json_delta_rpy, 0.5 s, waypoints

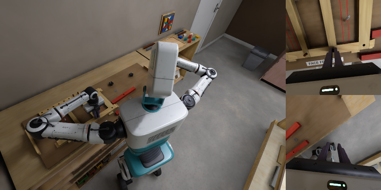R 359 -300 156, 0 0 -100, -43 -90 0, 35. L 330 253 55, 0 0 -100, 30 -95 0, 9. Base. Camera -275 293 984, 54 -36 -76, -45 -89 11

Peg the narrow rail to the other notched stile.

{"right": {"position": {"x": -0.2, "y": -0.1, "z": 0.2}, "rotation": {"roll": 0.0, "pitch": 0.0, "yaw": 0.5}}, "left": {"position": {"x": -0.2, "y": 0.0, "z": -0.3}, "rotation": {"roll": 0.1, "pitch": -0.5, "yaw": 0.4}, "grip": 0.18}}
